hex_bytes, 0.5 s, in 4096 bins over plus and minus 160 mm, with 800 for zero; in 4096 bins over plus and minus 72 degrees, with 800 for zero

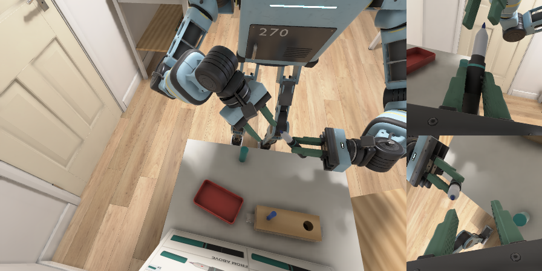R 134 443 291, 59 78 -22, -73 39 -57, 45. L 233 505 275, -98 4 19, 19 1 98, 22. Base. Camera 614, -5 85 53, 100 6 0

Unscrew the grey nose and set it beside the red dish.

8C06C19C789A7C78A497F800800800800800800FFF800800800
